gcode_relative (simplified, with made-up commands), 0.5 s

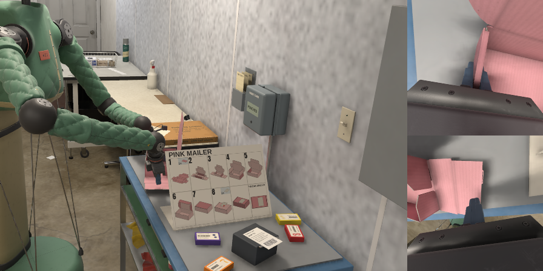R 739 -208 73, 3 29 -96, 46 -86 -24, 0. L 682 156 33, 56 7 -82, 23 -97 7, 9. Base. Camera 1149 -1908 893, -12 94 -33, 99 15 6

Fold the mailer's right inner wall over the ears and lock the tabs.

T1 G91 G1 X23.1 Y-27.3 Z-18.1 A1.9 B4.2 C-13.0 S0.0
T2 G91 G1 X-0.1 Y-0.3 Z0.2 A0.0 B0.0 C0.0 S1.4
